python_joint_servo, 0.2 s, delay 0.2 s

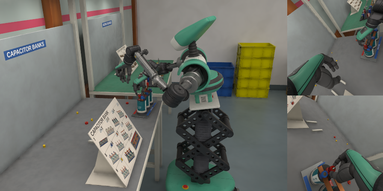R joints 72 30 -66 127 44 -92 57, 423 22 157, 0 1 -100, 91 42 1, 8, tips 15 30 125, 16 62 126, 7 44 70, -10 41 62, -21 40 56. L joints 75 75 -31 113 101 -88 -2, 448 277 334, 0 -1 -100, -76 65 -1, 20, tips 15 -29 124, 24 -65 125, 6 -64 125, -10 -40 66, -21 -39 59. Torso joints 214. Base. Camera 85 1673 784, 17 -92 -36, -98 -17 -3
right.servo_j([1.265, 0.531, -1.154, 2.211, 0.759, -1.597, 1.000])
right.gripper.move(0.008)
right.move_thumb(0.015, 0.030, 0.125)
right.move_index(0.016, 0.062, 0.126)
right.move_middle(0.007, 0.044, 0.070)
right.move_ring(-0.010, 0.041, 0.062)
right.move_little(-0.021, 0.040, 0.056)
left.servo_j([1.315, 1.301, -0.546, 1.974, 1.754, -1.533, -0.029])
left.gripper.move(0.020)
left.move_thumb(0.015, -0.029, 0.124)
left.move_index(0.024, -0.065, 0.125)
left.move_middle(0.006, -0.064, 0.125)
left.move_ring(-0.010, -0.040, 0.066)
left.move_little(-0.021, -0.039, 0.059)
torso.move(0.214)
base.move(0.000, 0.000, 0.000)

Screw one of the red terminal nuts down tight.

right.servo_j([1.265, 0.530, -1.154, 2.211, 0.760, -1.599, 1.001])
right.gripper.move(0.014)
right.move_thumb(0.012, 0.027, 0.125)
right.move_index(0.019, 0.066, 0.126)
right.move_middle(0.007, 0.044, 0.069)
